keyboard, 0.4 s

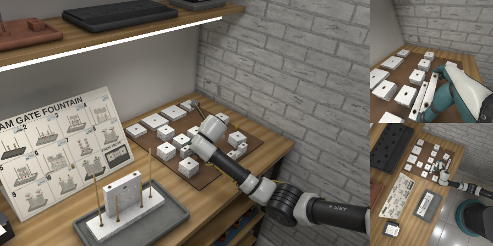R 105 677 912, -41 82 40, 71 0 71, 96, tips 15 -17 120, 21 111 121, 4 111 122, -12 105 121, -28 102 103. Base. Camera 1575, 3 56 83, 100 -6 0

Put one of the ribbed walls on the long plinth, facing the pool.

> a19 r18 s60
